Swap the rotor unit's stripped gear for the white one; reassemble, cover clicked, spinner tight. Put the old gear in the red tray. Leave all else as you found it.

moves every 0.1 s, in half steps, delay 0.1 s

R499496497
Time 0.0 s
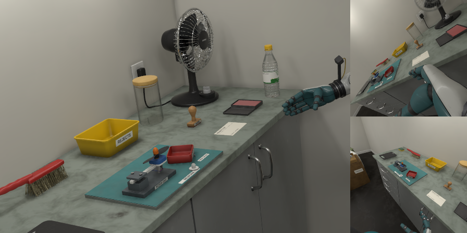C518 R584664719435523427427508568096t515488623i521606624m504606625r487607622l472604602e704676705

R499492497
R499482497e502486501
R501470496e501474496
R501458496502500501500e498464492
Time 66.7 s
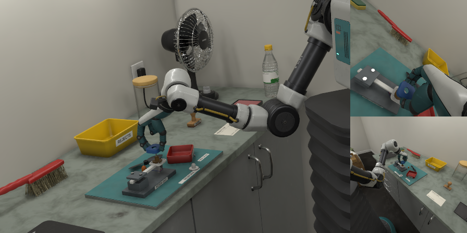C518 R461658659500600500415500553036t515522624i523573625m506573625r490542556l478542551e554644646

R430502508500480500500
R422518508500478500500
R423534506499478502500
R435550507499478502500
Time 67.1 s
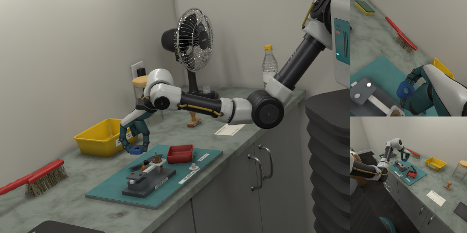C518 R446660661501600500408501540036t515522624i523573625m506573625r490542556l478542551e544636650

R451560505499478502500
R473560501499480502500
R488552499501484503500
R498540499
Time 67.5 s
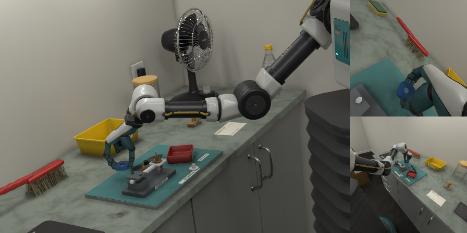C518 R435672662502600499403502525036t515522624i523573625m506573625r490542556l478542551e538630653

R503528499
R504518498
R502508497t501528492
R502502497
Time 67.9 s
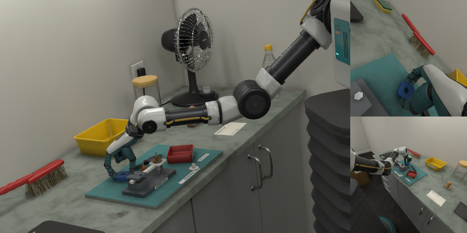C518 R434680662501600499402501522036t515522624i523573625m506573625r490542556l478542551e538630653

hold
hold
R503496499500498500500t501514497i499493499m500493498
Rt501500500i500501500m500499500
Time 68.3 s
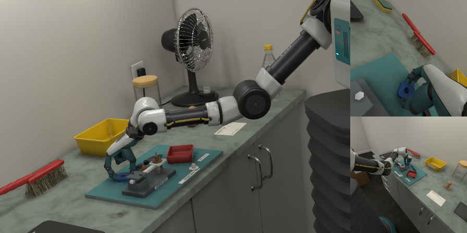C518 R434680662500600499402500522036t514521624i523572625m506573625r490542556l478542551e538630653

Rt500498500i500502500m500502500
Rt500497500i500504500m500504500
R503494499t500494500i500507500m500508500r500499502l500499501
R503488499t500494500m500508500r500497503l501497503
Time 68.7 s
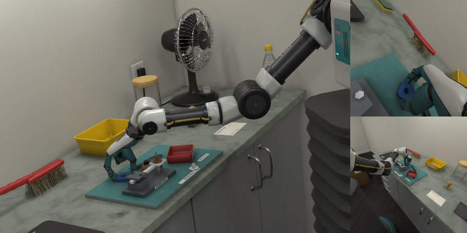C518 R434680662500600499402501521041t515518624i523575625m506574625r490542556l478542551e538630653

R503480499t500497500i500502500m500504500r500498506l500498503
R504472498500502500500m500499500l501498505
R507460497500506500500i500499500m500498500r500500503
R509446497500512500500r500500502l501500504
